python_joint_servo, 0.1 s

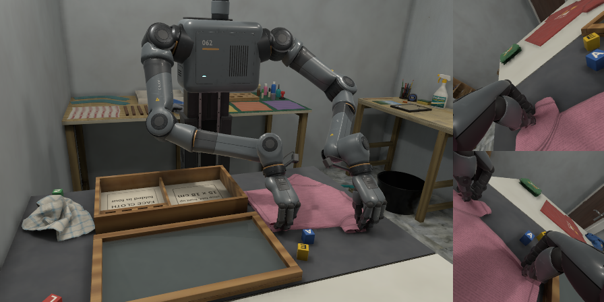R joints 31 11 -60 80 -3 -69 69, 563 49 18, 0 0 -100, 100 1 0, 0, tips 15 39 124, 24 50 125, 6 51 125, -13 48 121. L joints 30 54 -59 90 24 -43 61, 622 261 21, 1 -1 -100, -100 0 -1, 0, tips 16 -39 125, 24 -53 126, 6 -51 126, -13 -48 121. Torso joints 726. Base. Camera 1278 -391 541, -88 31 -36, 32 95 4
right.servo_j([0.536, 0.195, -1.040, 1.401, -0.046, -1.211, 1.209])
right.gripper.move(0.000)
right.move_thumb(0.015, 0.039, 0.124)
right.move_index(0.024, 0.050, 0.125)
right.move_middle(0.006, 0.051, 0.125)
right.move_ring(-0.013, 0.048, 0.121)
left.servo_j([0.529, 0.948, -1.022, 1.573, 0.419, -0.744, 1.061])
left.gripper.move(0.000)
left.move_thumb(0.016, -0.039, 0.125)
left.move_index(0.024, -0.053, 0.126)
left.move_middle(0.006, -0.051, 0.126)
left.move_ring(-0.013, -0.048, 0.121)
torso.move(0.726)
base.move(0.000, 0.000, 0.000)

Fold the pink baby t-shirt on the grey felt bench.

right.servo_j([0.524, 0.205, -1.049, 1.423, -0.080, -1.211, 1.225])
right.move_thumb(0.021, 0.070, 0.110)
right.move_index(0.022, 0.032, 0.117)
right.move_middle(0.006, 0.043, 0.121)
right.move_ring(-0.012, 0.048, 0.120)
left.servo_j([0.501, 0.983, -0.996, 1.637, 0.385, -0.754, 1.089])
left.move_thumb(0.021, -0.071, 0.110)
left.move_index(0.022, -0.034, 0.118)
left.move_middle(0.006, -0.040, 0.120)
left.move_ring(-0.012, -0.049, 0.121)
